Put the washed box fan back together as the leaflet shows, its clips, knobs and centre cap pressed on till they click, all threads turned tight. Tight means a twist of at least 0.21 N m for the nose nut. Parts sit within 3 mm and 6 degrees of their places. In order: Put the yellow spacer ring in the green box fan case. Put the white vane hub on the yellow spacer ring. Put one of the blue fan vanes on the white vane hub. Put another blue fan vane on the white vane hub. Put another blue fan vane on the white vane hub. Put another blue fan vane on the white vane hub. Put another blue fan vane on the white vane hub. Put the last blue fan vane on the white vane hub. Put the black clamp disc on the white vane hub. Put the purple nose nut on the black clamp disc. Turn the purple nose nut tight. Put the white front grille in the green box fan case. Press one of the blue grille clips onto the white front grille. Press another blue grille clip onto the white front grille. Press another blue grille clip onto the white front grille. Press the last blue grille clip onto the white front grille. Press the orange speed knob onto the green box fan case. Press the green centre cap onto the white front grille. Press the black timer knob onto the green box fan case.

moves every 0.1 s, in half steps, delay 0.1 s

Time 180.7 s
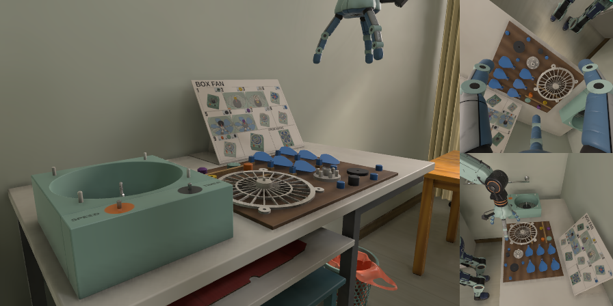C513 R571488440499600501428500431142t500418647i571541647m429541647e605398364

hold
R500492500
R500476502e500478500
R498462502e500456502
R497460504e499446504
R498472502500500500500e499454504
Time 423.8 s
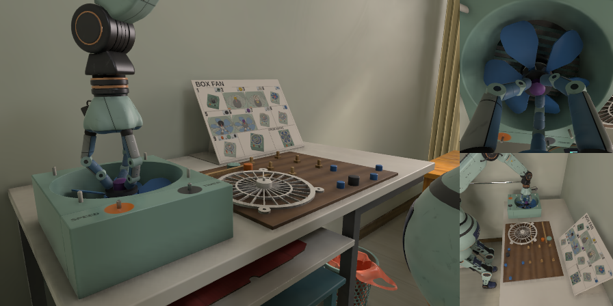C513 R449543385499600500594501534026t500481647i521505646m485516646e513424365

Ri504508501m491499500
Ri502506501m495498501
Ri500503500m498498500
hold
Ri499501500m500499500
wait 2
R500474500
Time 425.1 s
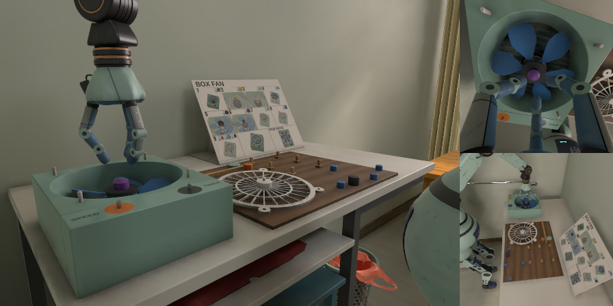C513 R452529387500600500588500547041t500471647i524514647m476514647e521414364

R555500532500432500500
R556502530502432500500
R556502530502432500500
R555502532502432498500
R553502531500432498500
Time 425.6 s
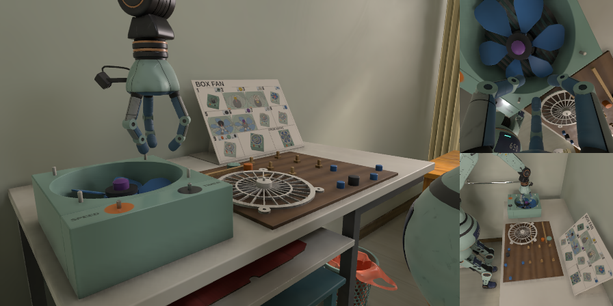C513 R468529395498600501543499590044t500470647i526515647m474515647e529408368

R554502530500430498500
R556504530502430498500
R556506530502432500500
R556508530502432500500
R555508532502432498500
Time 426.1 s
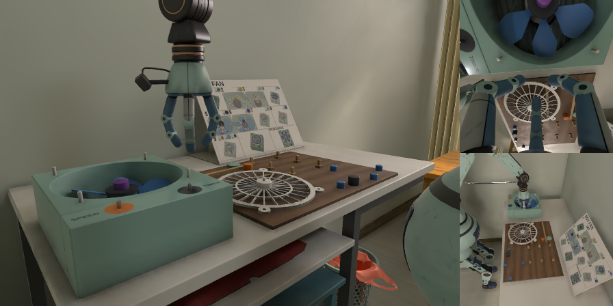C513 R483530404497600502479497598044t500470647i526515647m474515647e537404371

R553512531503432496500
R554514530502432498500
R554516530502432498500
R556518530502432498500
R556520530502430498500
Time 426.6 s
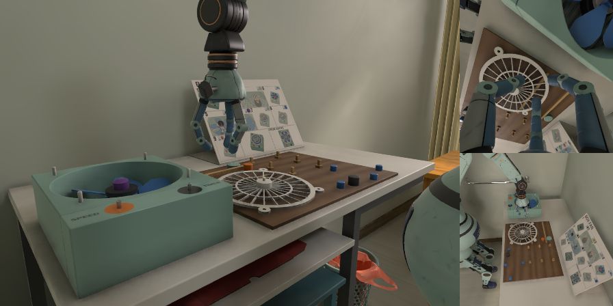C513 R498534412497600503424495565044t500470647i526515647m474515647e543403376

R556522530503430496500
R554522530503430496500
R552522529504432499500
R550526529504436499500
R547532524503444496500
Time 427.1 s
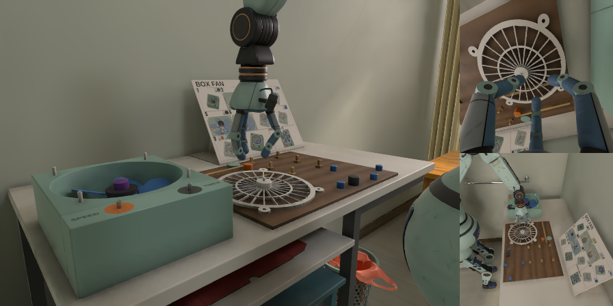C513 R513540421496600504400496505044t500470647i526515647m474515647e547405383

R528538515502466498500
R509538506502488500500
R502526500
R500508500500500498500
hold
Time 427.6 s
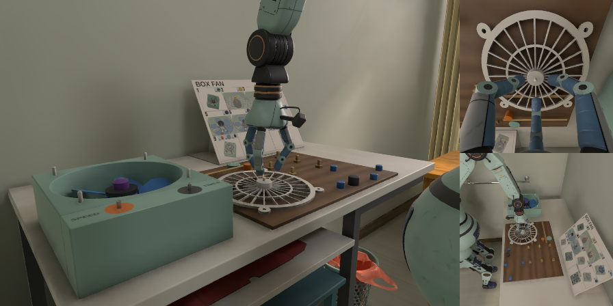C513 R518548424496600505401497484044t500470647i526515647m474515647e545409388

hold
R500514500500500502500
R502528502500498502500
R502530502
R500528502
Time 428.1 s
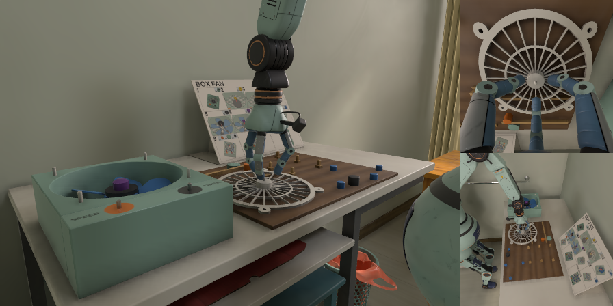C513 R518552424496600504402497483044t500470647i526515647m474515647e544412390

R500522502
R500518500
R500510500
hold
hold
